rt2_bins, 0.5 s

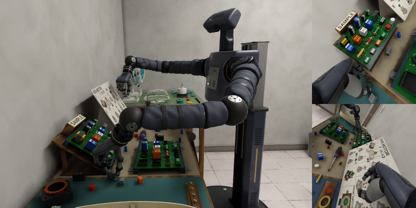R 580 -220 192, 0 0 -100, 50 86 0, 16, tips 15 25 124, 15 68 125, 6 44 74, -10 40 66, -21 39 60. L 652 403 36, 0 0 -100, -80 60 0, 22, tips 15 -22 125, 15 -73 126, 6 -44 74, -10 -40 66, -21 -39 60. Base. Camera 594 1065 401, -15 -97 -21, -99 16 -3

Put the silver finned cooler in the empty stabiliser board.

0 128 128 128 128 128 128 212 128 128 128 128 128 128 128 128 128 128 128 128 128 128 128 127 128 125 128 128 128 251 129 121 126 129 136 126 128 128 126 128 128 126 128 128 126 128 128 128
